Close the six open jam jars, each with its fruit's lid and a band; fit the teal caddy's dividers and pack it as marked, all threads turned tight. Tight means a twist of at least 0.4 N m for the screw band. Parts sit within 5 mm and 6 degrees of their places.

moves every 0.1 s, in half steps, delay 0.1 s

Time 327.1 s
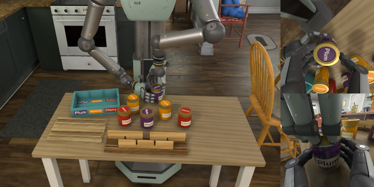C533 R522718575580509441441500420063t500457645i523537647m500538647r477539647e419650614 L523702573497600503566504425064t500539645i523465646m500458647r477464647e583607534

L498498502500548500500e484484491
L500500502500574500500
L500500502500594500500
L500498502500602500500
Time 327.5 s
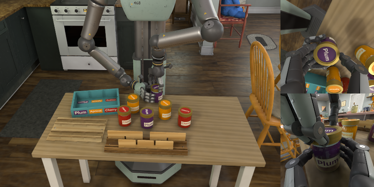C533 R522718575580509441440500420063t500457645i523537647m500538647r477539647e419650614 L522702573499600504528504404064t500539645i523465646m500458647r477464647e580604533

L500500504500604500500e469476486
L500500504500604500500
L500498504500604500500
L500500504500606500500
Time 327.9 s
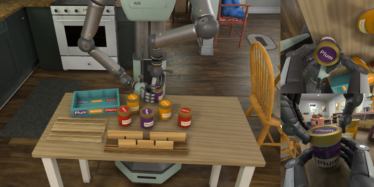C533 R522718575580509441440500420063t500457645i523537647m500538647r477539647e419651614 L522702573502600503453504412064t500540645i523465646m500458647r477464647e574600530

L502500504500604500500e466474492
L502500504500604500500
L502500504500604500500
L504500504502604500500
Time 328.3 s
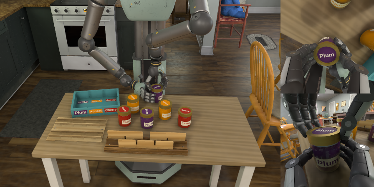C533 R522718575580509441440500420063t500457645i523537647m500538647r477539647e419650614 L521703573503600501404503472064t500540645i523465646m500458647r477464647e566595529

L504500504502600500500
L506500504500584500500e494498500
L506500504500564500500e504508502
L506500504500536500500
